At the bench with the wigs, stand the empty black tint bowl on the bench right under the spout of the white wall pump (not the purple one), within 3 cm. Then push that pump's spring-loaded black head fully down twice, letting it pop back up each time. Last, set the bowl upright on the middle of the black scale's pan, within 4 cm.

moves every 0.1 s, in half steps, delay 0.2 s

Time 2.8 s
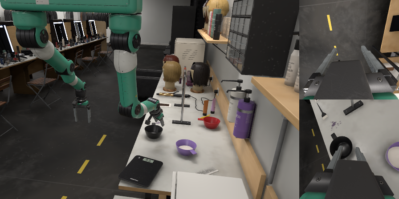C520 R523664586522576561575527440042e481600497 L394675608500600500599500485080e388571564

hold
hold
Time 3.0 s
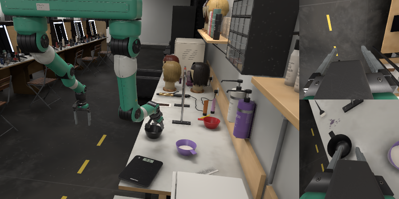C520 R523669586522576561575527440042e481605497 L394680608500600500599500485080e388576564

hold
hold
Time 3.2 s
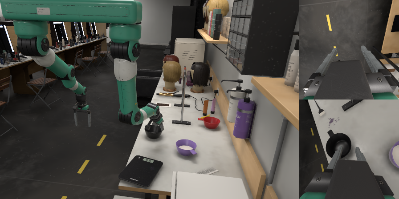C520 R523671586522576561575527440042e481609496 L394682608500600500599500485080e388578565

hold
R506530517
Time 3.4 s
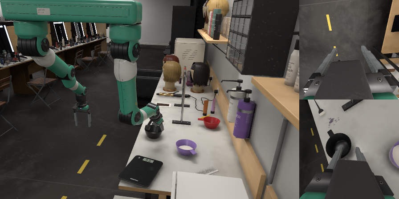C520 R523671586522576561575527440042e481609496 L394682608500600500599500485080e388578566

R510560534
R513578542
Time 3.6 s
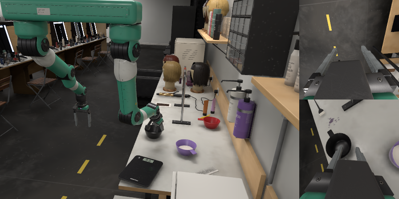C520 R523671586522576561575527440042e481609496 L394682608500600500599500485080e388578566

R513576538
R510562528
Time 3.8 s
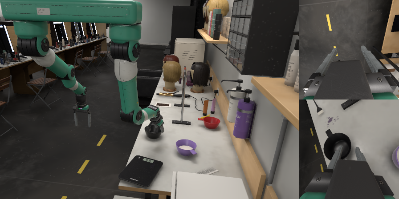C520 R524676590522576561575527440042e483609500 L394682608500600500599500485080e388578566

R508548519
R504530513
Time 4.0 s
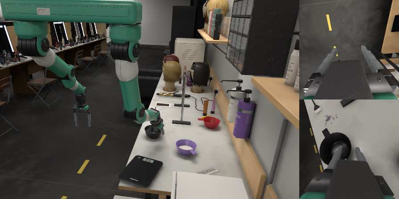C520 R525683593522576562575527440042e486607505 L394682608500600500599500485080e388578566

hold
hold
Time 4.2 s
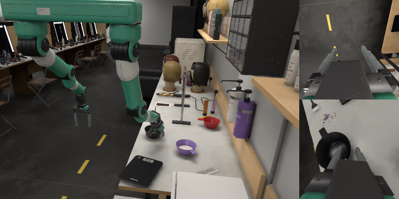C520 R525686594522576562575527440042e488606510 L394682608500600500599500485080e388578566

hold
hold
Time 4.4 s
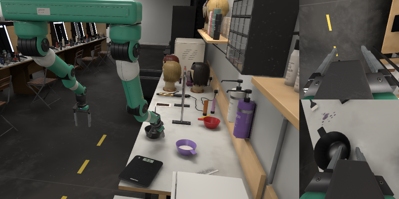C520 R526687595522576562575527440042e489605512 L394682608500600500599500485080e388578566

hold
R500500500498500500460
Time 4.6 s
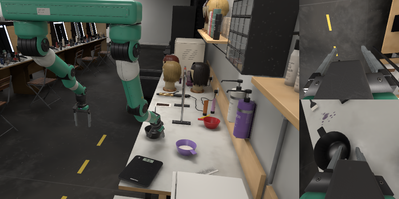C520 R526688595522576561575527440042e489605513 L394682608500600500599500485080e388578566

R500500500500500500460
R500500500500500500460
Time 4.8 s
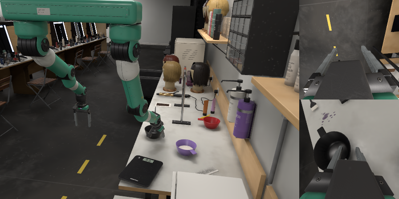C520 R526688595522576561575527440042e489605513 L394682608500600500599500485080e388578566

R500500500500500500464
hold
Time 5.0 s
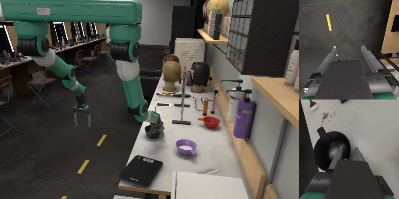C520 R526687595522576561575527440029e490605513 L394682608500600500599500485080e388578566

hold
hold
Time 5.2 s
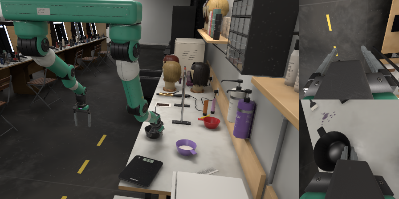C520 R526688595522576561575527440007e490605513 L394682608500600500599500485080e388578566

hold
hold
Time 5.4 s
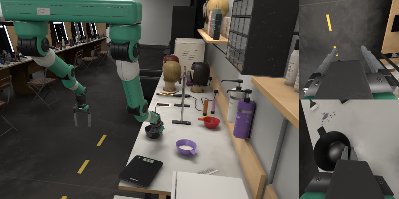C520 R526688595522576561575527440006e490605513 L394682608500600500599500485080e388578566

hold
R502472498
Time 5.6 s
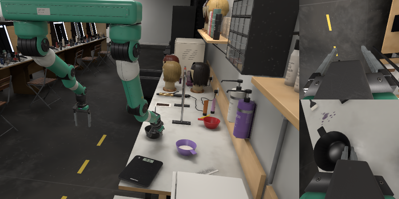C520 R526688595522576561575527440006e490605513 L394682608500600500599500485080e388578566

R507444493500504500500
R530422472500512500500
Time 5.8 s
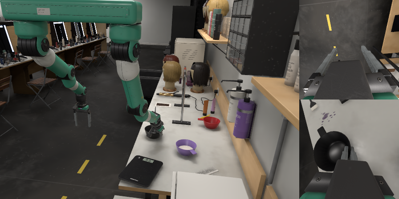C520 R526687595522576561575527440006e489605513 L394682608500600500599500485080e388578566

R558420447500522500500
R583438424500528498500
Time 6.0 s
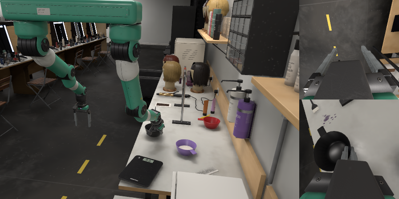C520 R526682594522576561575527439006e488606510 L394682608500600500599500485080e388578566

R599460408500532498500
R601482407500530498500
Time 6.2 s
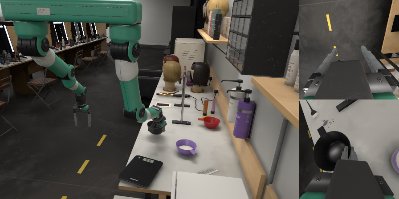C520 R529678591525576560572527436006e486607505 L394682608500600500599500485080e388578566

R594494414500528500500
R567500438500520500500
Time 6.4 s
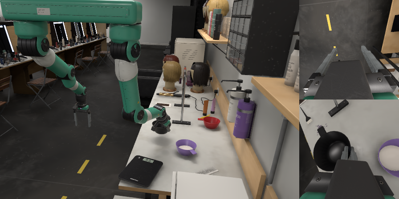C520 R537673584530576557567526430006e485608501 L394682608500600500599500485080e388578566

hold
R514500486
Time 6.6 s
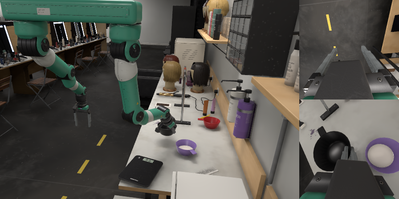C520 R546672575535576555560527424006e485608499 L394682608500600500599500485080e388578566

hold
hold
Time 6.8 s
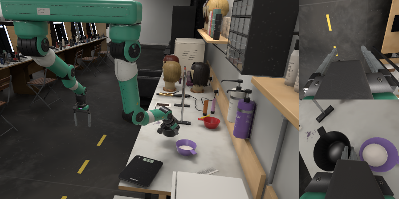C520 R549673573537576553558527423006e486609498 L394682608500600500599500485080e388578566

hold
B502497500
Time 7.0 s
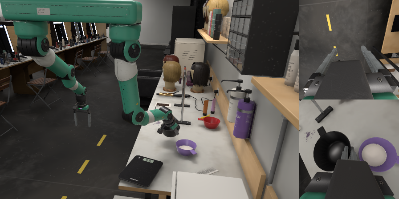C520 R549673572537576553557526422006e486609498 L394682608500600500599500485080e388578566

B508490500
B517480500
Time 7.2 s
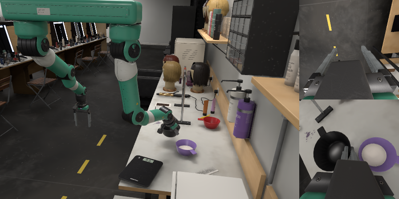C520 R549673572537576553557526422006e485609498 L394682608500600500599500485080e388578566

B526469499
B532461499
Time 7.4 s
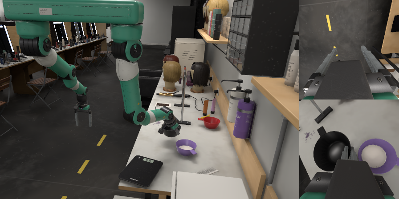C520 R552673574537576553557526422006e487609499 L397682610500600500599500485080e390578567

B536455499
B539452500
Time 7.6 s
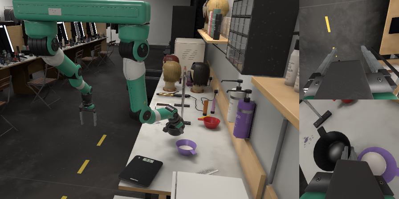C520 R560673579537576553557526422006e494609503 L405682615500600500599500485080e397578571

B539452500
B537455499
